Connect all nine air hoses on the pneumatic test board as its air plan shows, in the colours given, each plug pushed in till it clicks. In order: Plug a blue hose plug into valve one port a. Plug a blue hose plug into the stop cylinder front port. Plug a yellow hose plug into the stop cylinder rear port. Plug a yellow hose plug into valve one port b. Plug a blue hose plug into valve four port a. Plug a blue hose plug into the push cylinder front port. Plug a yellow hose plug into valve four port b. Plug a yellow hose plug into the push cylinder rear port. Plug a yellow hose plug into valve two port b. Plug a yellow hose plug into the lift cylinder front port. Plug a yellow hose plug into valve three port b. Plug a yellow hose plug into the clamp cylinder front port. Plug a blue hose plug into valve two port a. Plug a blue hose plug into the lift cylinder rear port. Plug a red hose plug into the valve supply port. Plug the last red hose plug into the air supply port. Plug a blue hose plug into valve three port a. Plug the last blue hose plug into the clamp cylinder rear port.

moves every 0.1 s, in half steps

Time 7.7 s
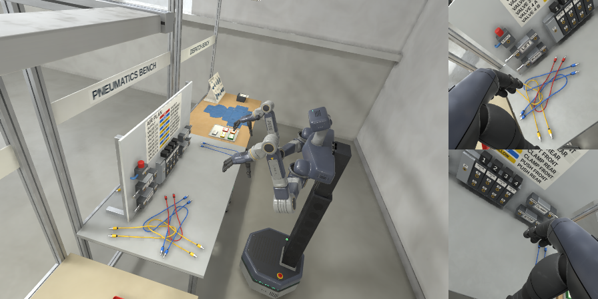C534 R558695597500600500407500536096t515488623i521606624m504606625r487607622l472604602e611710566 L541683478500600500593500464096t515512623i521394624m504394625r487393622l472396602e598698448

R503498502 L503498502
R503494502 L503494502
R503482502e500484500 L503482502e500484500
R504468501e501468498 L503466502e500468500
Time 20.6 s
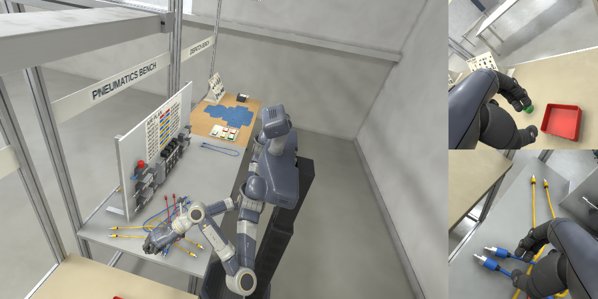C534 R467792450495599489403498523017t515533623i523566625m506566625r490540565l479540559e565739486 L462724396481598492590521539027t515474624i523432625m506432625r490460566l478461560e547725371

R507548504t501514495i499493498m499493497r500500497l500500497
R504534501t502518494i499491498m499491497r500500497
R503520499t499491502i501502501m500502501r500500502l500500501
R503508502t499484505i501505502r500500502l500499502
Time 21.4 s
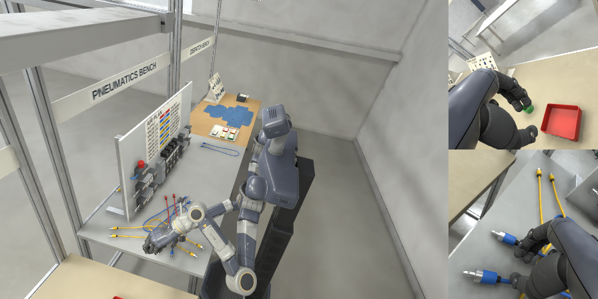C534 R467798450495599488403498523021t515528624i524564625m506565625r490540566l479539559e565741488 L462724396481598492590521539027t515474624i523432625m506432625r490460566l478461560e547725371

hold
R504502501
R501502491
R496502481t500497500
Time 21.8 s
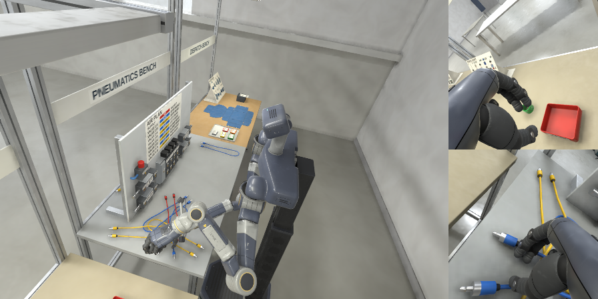C534 R466798449495599488403498523025t513525625i524564625m506565625r490540566l479539559e564740488 L462724396481598492590521539027t515474624i523432625m506432625r490460566l478461560e547725371

R494500472t501498500
R495500468t502500500
R497500469t503502500
R497500476t503503499
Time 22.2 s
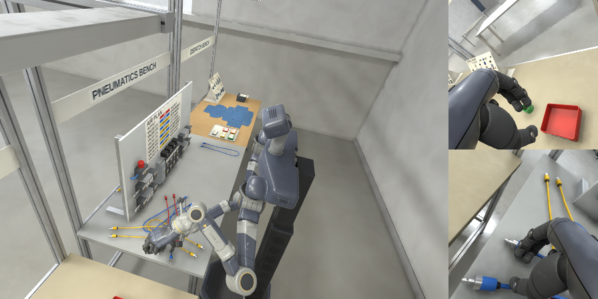C534 R465798443495599489403498523025t513524625i524564625m506565625r490540566l479539559e559736486 L462724396481598492590521539027t515474624i523432625m506432625r490460566l478461560e547725371

R500500486t503503499e489486491
Rt503503499
Rt502503500
hold
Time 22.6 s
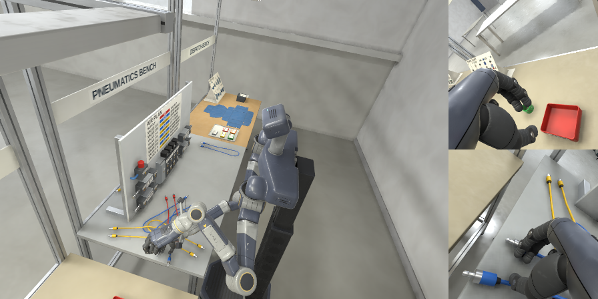C534 R465798441495599489403498523022t516528624i524564625m506564625r490540566l479539559e558735485 L462724396481598492590521539027t515474624i523432625m506432625r490460566l478461560e547725371

Rt501502500
Rt500502500i500498500m501498500
Rt500505500i500495500m500496500
Rt499504500m500496500
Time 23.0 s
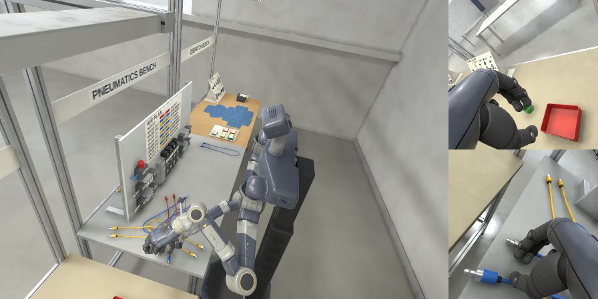C534 R465798441495599488403498523015t516531624i524562625m506562625r490540566l479539559e558735485 L462724396481598492590521539027t515474624i523432625m506432625r490460566l478461560e547725371

Rt499504500i500495500m500496500
Rt499504500i500495500m500496500
R502500504t500504500i500495500m500496500
Rt500504500i500495500m500496500
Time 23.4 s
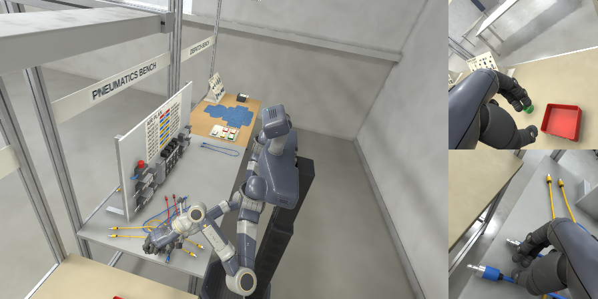C534 R465798441495599489403498523005t515536624i524556626m506557625r490540566l479539559e558735485 L462724396481598492590521539027t515474624i523432625m506432625r490460566l478461560e547725371

Rt500504500i500495500m500496500
R502498501t500504500i500494500m500496500
Rt500505500i500494499m500495500
Rt500505500i500494499m500495500
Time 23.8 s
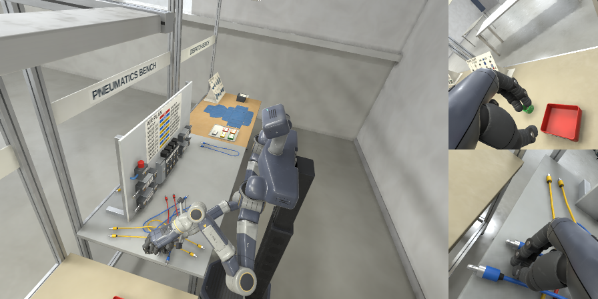C534 R465798441495599488403498523000t515540625i524550626m506552625r490540566l479539559e558735485 L462724396481598492590521539027t515474624i523432625m506432625r490460566l478461560e547725371

Ri499499500m500499500
Rt501508497i498497498m500497498r500500499
Ri499498499m500497498l500500499
Rt502518493i498493497m499492496r500500497l501500497
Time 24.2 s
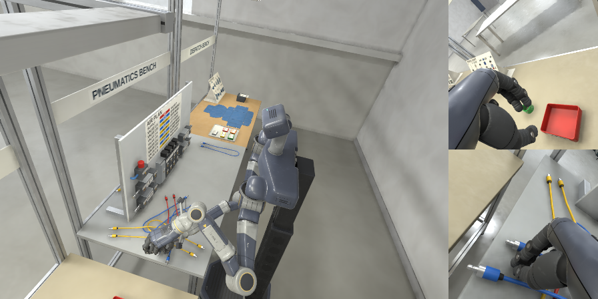C534 R464798441495599488403498523000t514541625i523548625m506551625r490540565l478539559e558735485 L462724396481598492590521539027t515474624i523432625m506432625r490460566l478461560e547725371

Rt503522491i498492496m499491495r500500497
Rt502519493i498495497m499493496r500500497
R503498502t502513496i499497499m500495498r500500497l500500498
R505496503t502511496i499499499m499496498r500501498l500501498
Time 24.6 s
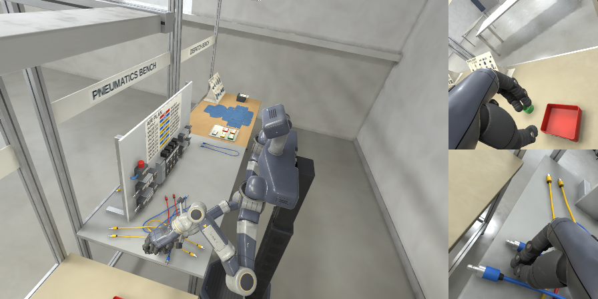C534 R465798441495599488403498523000t514542624i523548625m507550625r490540561l479539556e558735485 L462724396481598492590521539027t515474624i523432625m506432625r490460566l478461560e547725371

Rt502513495i499497498
Rt502511496i499497499m499496498
Rt502514495i499496498m500495497r499501499
Rm500494497
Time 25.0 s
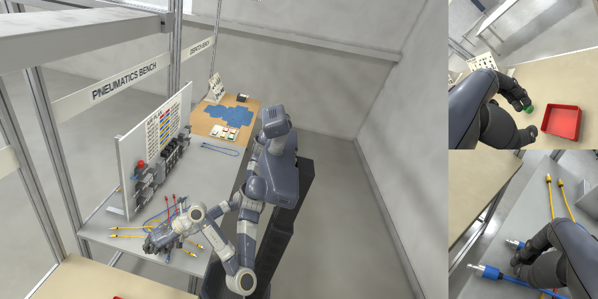C534 R465798441495599488403498523000t515543624i524549625m506550625r490541560l479540555e559735485 L462724396481598492590521539027t515474624i523432625m506432625r490460566l478461560e547725371

Rt502517494i498494497m500493497l500500499
R503496502t502519492i497492497m499491496r500501499
R504482505t502518492m499492495r500501498l500501498
R505464511t501513495i498494498m499494497
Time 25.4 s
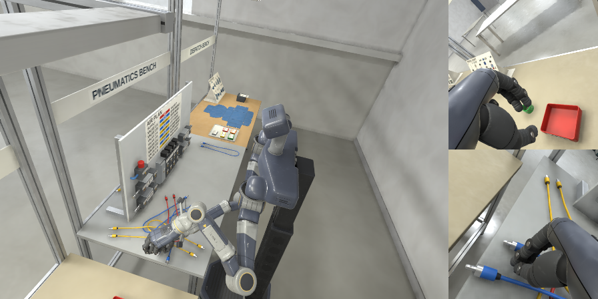C534 R465796442495599488403498523000t515544624i524550626m507550625r490542559l478541553e560735485 L462724396481598492590521539027t515474624i523432625m506432625r490460566l478461560e547725371

R506442516t501510496i498495497m499495497r500500499l501500500
R508436517t501511495i498494497r500500501
R505458511t501513495m499494497
Rt503521491i497490496m498490495
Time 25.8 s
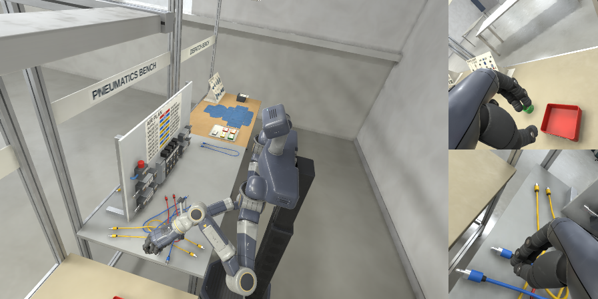C534 R466786444495599488403498523000t515544624i524550625m507550625r490542559l479541553e564736483 L462724396481598492590521539027t515474624i523432625m506432625r490460566l478461560e547725371

Rt503523489i497489495m498489494r500501499l500501499
Rt503521490r500501498
Rt503520490i496489495l500501498
R503498502r500500498
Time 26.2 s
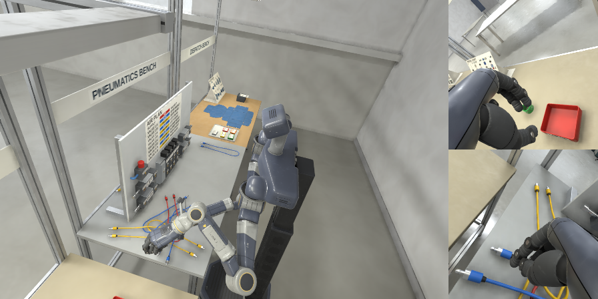C534 R466786444495599488403498523000t515555620i524548624m504543621r490543557l479542552e563735483 L462724396481598492590521539027t515474624i523432625m506432625r490460566l478461560e547725371

R506486516t503508496i497494497m502499499r500500499l501500500
R512468537t502492501i500505500m502510502r500498503l501499503
R515468536t501476504i502515501m501518503r500498507l501497505e523506498
R509482518t500476505i500516501m501517503r500499505l500498506
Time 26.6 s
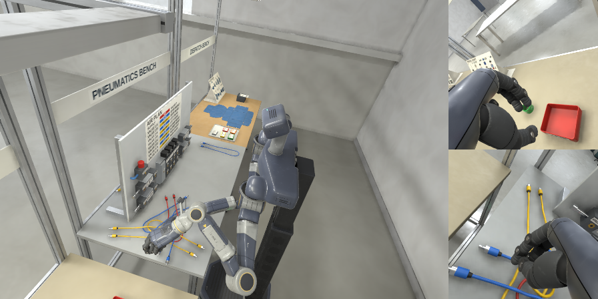C534 R467781450495599488403498523000t516555618i524552624m505546620r490541560l479540554e567737484 L462724396481598492590521539027t515474624i523432625m506432625r490460566l478461560e547725371

Rt499474506r500500503
Rt498479505i499509501m501516504r500500502l500500503
Rt499491501i499504500r500500502
Rr500500502
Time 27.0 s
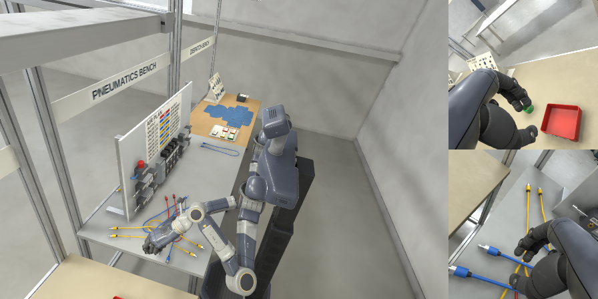C534 R467781450495599488403498523025t515527624i524567626m506567625r490541564l479539559e568737483 L462725396481598492590521539027t515474624i523432625m506432625r490460566l478461560e547725371

Rr500500502
R498498503500498500500t500499500
R481496504500488500500
R462494506500478500500
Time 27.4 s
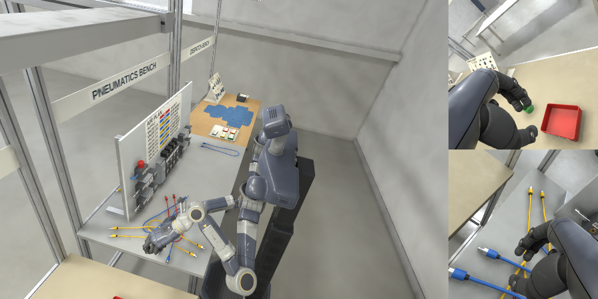C534 R465780450496599488402498519027t515526624i524568625m506568625r490541566l479539559e566736484 L462724396481598492590521539027t515474624i523432625m506432625r490460566l478461560e547725371

R454492508500474500500
R460494507499476502500
R478496504499484502500
hold
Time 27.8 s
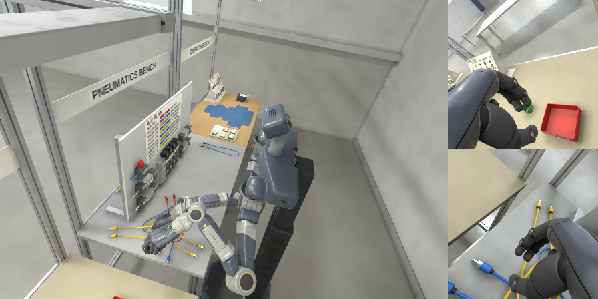C534 R457780451498599488400498502027t515526624i524568625m506568625r490541566l479539559e559734484 L462725396481598492590521539027t515474624i523432625m506432625r490460566l478461560e547725371

hold
R503498502
R501502496500502500500
R499520473500504500500t500507499i500496499m500497499r500500499
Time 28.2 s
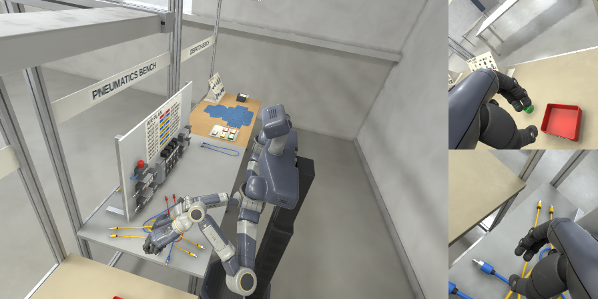C534 R457780450497599488400498503027t515526624i524568625m506568625r490541566l479539559e558734484 L462724396481598492590521539027t515474624i523432625m506432625r490460566l478461560e547725371

R499540451500506500500t500502500i500498500m500497500r500499500
R497548443499508502500t501509498i499496499m500496499r500500499l500500499
R497546443499508502500t500499500i500501500m500501500r500500501l500500501
R499546461500506500500i500500501m500500501
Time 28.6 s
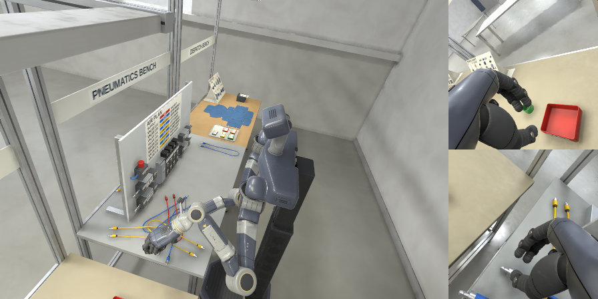C534 R456790439497599488400498508017t516532623i523564625m506565624r490540565l479539559e551730484 L462725396481598492590521539027t515474624i523432625m506432625r490460566l478461560e547725371

R501544481t499496501i501501501m500501501l500500501
R503534495499502502500
R504524501
R505512503
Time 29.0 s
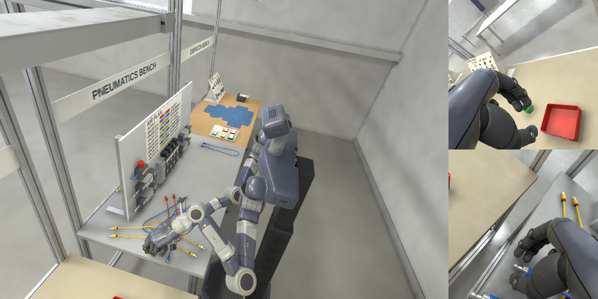C534 R456798436496599488400498510022t515528624i524565626m506566626r490540566l479539560e546729486 L462724396481598492590521539027t515474624i523432625m506432625r490460566l478461560e547725371

hold
hold
R504498515
R506498528
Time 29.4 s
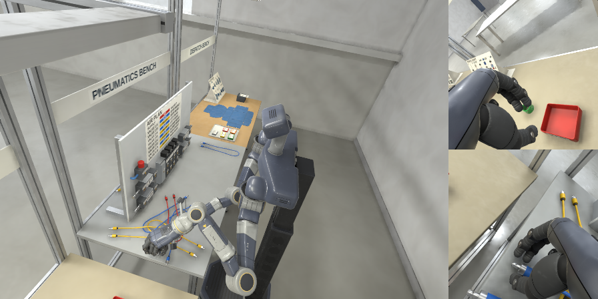C534 R456798438496599488400497510022t515528624i524565626m506566626r490540566l479539560e547730486 L462725396481598492590521539027t515474624i523432625m506432625r490460566l478461560e547725371

R508498532
R506498530e520512499
hold
R503498507
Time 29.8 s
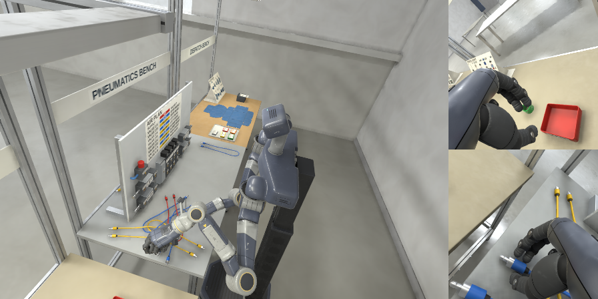C534 R456798443496599488400497510022t515528624i524565626m506566626r490540566l479539560e552733486 L462724396481598492590521539027t515474624i523432625m506432625r490460566l478461560e547725371

hold
hold
Rt500504500i500495500m500495500
Rt500505500i500494500
Ri500494500m500494500
